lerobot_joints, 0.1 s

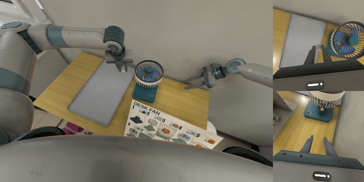R joints 68 66 -92 102 -70 48 117, 544 -290 900, 6 59 -80, 100 -10 0, 46. L joints 81 35 -89 125 65 -93 96, 545 131 1005, 28 3 -96, 12 -99 1, 27. Torso joints 795. Base. Head 6 60. Camera 122 5 1503, 49 5 -87, 10 -99 0
{"right_j1.pos": 67.6, "right_j2.pos": 65.6, "right_j3.pos": -91.8, "right_j4.pos": 102.2, "right_j5.pos": -70.2, "right_j6.pos": 48.3, "right_j7.pos": 116.6, "right_grip.pos": 36, "left_j1.pos": 81.0, "left_j2.pos": 35.4, "left_j3.pos": -88.7, "left_j4.pos": 125.3, "left_j5.pos": 65.1, "left_j6.pos": -92.6, "left_j7.pos": 96.4, "left_grip.pos": 21, "t1.pos": 795.2, "forward.pos": 0.0, "left.pos": 0.0, "turn_left.pos": 0.0, "pan.pos": 5.8, "tilt.pos": 60.3}

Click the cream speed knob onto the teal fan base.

{"right_j1.pos": 67.6, "right_j2.pos": 65.6, "right_j3.pos": -91.8, "right_j4.pos": 102.1, "right_j5.pos": -70.1, "right_j6.pos": 48.2, "right_j7.pos": 116.5, "right_grip.pos": 36, "left_j1.pos": 82.2, "left_j2.pos": 24.4, "left_j3.pos": -87.0, "left_j4.pos": 125.2, "left_j5.pos": 69.5, "left_j6.pos": -100.3, "left_j7.pos": 114.3, "left_grip.pos": 1, "t1.pos": 795.5, "forward.pos": 0.0, "left.pos": 0.0, "turn_left.pos": 0.0, "pan.pos": 5.8, "tilt.pos": 60.3}
